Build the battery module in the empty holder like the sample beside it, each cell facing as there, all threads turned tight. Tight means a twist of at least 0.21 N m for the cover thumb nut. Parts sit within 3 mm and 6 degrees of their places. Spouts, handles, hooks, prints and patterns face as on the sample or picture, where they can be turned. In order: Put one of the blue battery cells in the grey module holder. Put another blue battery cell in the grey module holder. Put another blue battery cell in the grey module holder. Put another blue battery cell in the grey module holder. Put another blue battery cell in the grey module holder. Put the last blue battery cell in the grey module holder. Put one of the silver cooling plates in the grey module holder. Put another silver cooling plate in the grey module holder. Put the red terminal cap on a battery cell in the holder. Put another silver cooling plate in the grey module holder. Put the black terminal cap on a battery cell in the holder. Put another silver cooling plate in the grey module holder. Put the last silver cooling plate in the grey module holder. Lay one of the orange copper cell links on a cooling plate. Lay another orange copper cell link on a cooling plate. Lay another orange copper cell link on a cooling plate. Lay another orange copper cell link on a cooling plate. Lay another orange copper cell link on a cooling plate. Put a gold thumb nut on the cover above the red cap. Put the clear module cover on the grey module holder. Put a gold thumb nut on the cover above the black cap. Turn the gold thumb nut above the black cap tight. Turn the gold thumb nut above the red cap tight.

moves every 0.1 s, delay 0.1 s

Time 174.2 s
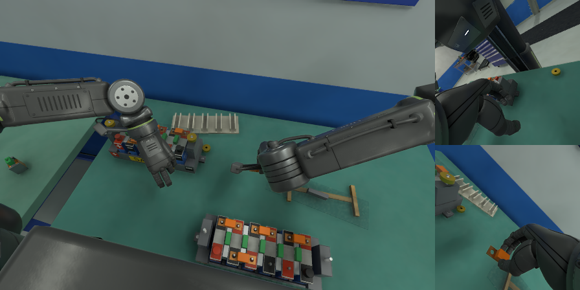C556 R531619313501600499520500598013t512526604i520551605m505552605r492536547l482535543e592538290 L465615304500600499446501584038t512486604i520435605m505436606r492466555l482468550e391555294 E512555

Rt502513496i499494498m499494498 B441481500
B438479500
B438480500
B441481500
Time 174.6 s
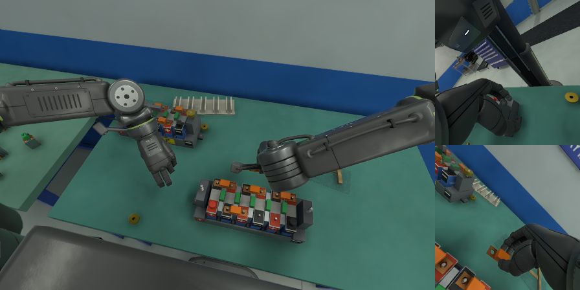C555 R531619314501600500520500598013t512526604i520552605m505552605r492536547l482535543e592538294 L465615306500600499446500584038t512486604i520435605m505436606r492466555l482468550e390556298 E512555

B446482500
B453484500
B463488500
B475493500
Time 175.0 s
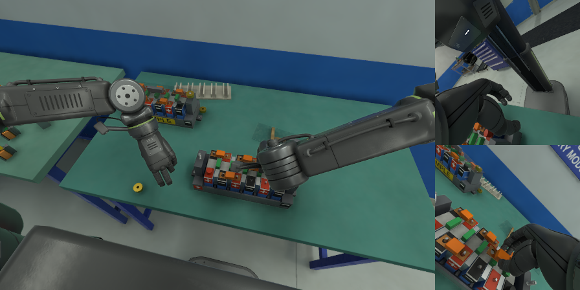C555 R531619315501600500520500598013t512526604i520552605m505552605r492536547l482535543e592538293 L465615307500600500446500584038t512486604i520435605m505436606r492466555l482468550e391556298 E512555

B489497500
hold
hold
hold
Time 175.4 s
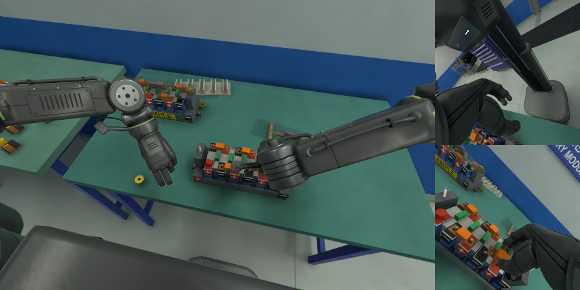C555 R531619315501600500520500598013t512526604i520552605m505552605r492536547l482535543e592538290 L465615306500600499446500584038t512486604i520435605m505436606r492466555l482468550e391556295 E512555

hold
hold
hold
Rt503513496
